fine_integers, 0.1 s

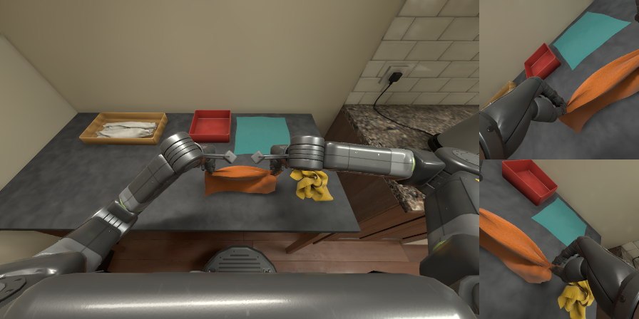R 379 -123 124, -6 0 -100, 100 6 -6, 0, tips 15 38 125, 22 51 126, 8 53 127, -13 47 122, -27 49 110. L 381 101 124, -6 0 -100, -100 8 6, 0, tips 16 -39 125, 22 -49 125, 8 -51 126, -13 -47 122, -28 -49 109. Base. Head 0 53. Camera 67 -1 593, 60 0 -80, 0 -100 0
37901,-12254,12405,-21219,-22606,582,0,1505,3839,12486,2216,5066,12581,776,5278,12664,-1273,4691,12174,-2727,4900,10961,38078,10129,12398,21047,-22774,-636,0,1609,-3891,12515,2206,-4898,12528,770,-5053,12636,-1256,-4734,12207,-2798,-4879,10948,0,0,0,5,9182

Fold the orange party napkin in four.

39011,-12230,11171,-21080,-22454,854,58,2020,7553,10526,1812,2805,11455,526,3988,11970,-1275,4735,12179,-2718,4896,10961,39182,10132,11159,20957,-22576,-919,0,1945,-7653,10564,1817,-2906,11526,509,-3882,11992,-1256,-4728,12208,-2789,-4877,10948,0,2,0,5,9173
